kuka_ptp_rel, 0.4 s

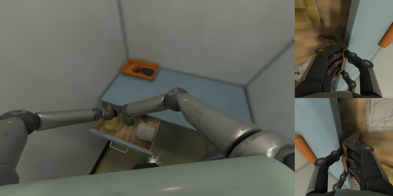R joints 66 -9 -120 64 -59 -49 15, 562 30 816, 59 -18 -79, -68 41 -60, 1, tips 0 -9 144, 23 8 145, 0 10 146, -23 8 146. L joints 62 38 -113 85 -4 -19 -83, 598 117 817, 52 -39 -76, 73 -25 64, 1, tips 0 9 144, 23 -7 146, 0 -10 146, -23 -6 146. Torso joints 871. Base. Head -6 53. Camera 130 -5 1590, 60 -6 -80, -10 -100 0

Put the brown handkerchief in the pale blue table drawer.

R: PTP_REL {A1 -0.90, A2 -0.54, A3 -0.68, A4 -1.40, A5 1.29, A6 0.09, A7 -0.78}
R: GRIP(0.5)
L: PTP_REL {A1 -0.81, A2 -0.62, A3 -0.15, A4 -1.25, A5 0.66, A6 0.26, A7 -0.41}
L: GRIP(0.1)
